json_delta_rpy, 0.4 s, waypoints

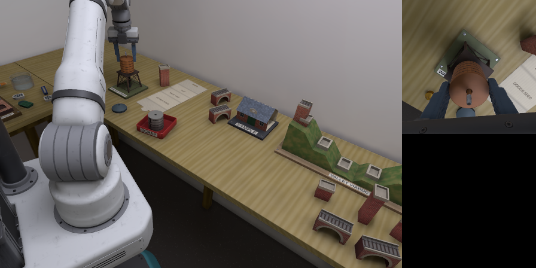R 382 599 943, 1 0 -100, 88 -47 1, 53. Base. Camera 24 -453 1430, 46 63 -63, 84 -55 6

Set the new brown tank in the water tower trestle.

{"arm": {"position": {"x": -0.7, "y": 0.5, "z": -4.9}, "rotation": {"roll": 0.1, "pitch": 0.4, "yaw": -0.4}, "grip": 0.41}, "base": {"forward": 1.0, "left": 0.0, "turn_left": 0.0}}
